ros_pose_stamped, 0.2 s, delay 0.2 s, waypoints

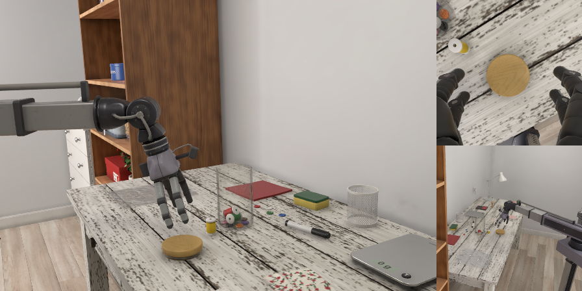R 278 -779 111, 8 -27 -96, -96 -28 0, 120, tips 18 -68 147, 18 68 146, -18 68 147, -18 -68 146. Camera -626 -1162 458, 94 29 -20, 29 -96 -4
pose: {position: {x: 0.2778, y: -0.7790, z: 0.1108}, orientation: {x: 0.793, y: -0.592, z: 0.114, w: 0.085}}
gripper: {position: 0.1198}
thumb: {thumb_x: 0.0184, thumb_y: -0.0681, thumb_z: 0.1467}
index: {index_x: 0.0184, index_y: 0.0677, index_z: 0.1464}
middle: {middle_x: -0.0184, middle_y: 0.0679, middle_z: 0.1468}
ring: {ring_x: -0.0184, ring_y: -0.0679, ring_z: 0.1465}

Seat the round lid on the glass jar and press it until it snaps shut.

pose: {position: {x: 0.2784, y: -0.7797, z: 0.1009}, orientation: {x: 0.801, y: -0.599, z: 0.016, w: 0.010}}
gripper: {position: 0.1207}
thumb: {thumb_x: 0.0184, thumb_y: -0.0685, thumb_z: 0.1471}
index: {index_x: 0.0184, index_y: 0.0676, index_z: 0.1467}
middle: {middle_x: -0.0184, middle_y: 0.0674, middle_z: 0.1464}
ring: {ring_x: -0.0184, ring_y: -0.0676, ring_z: 0.1465}
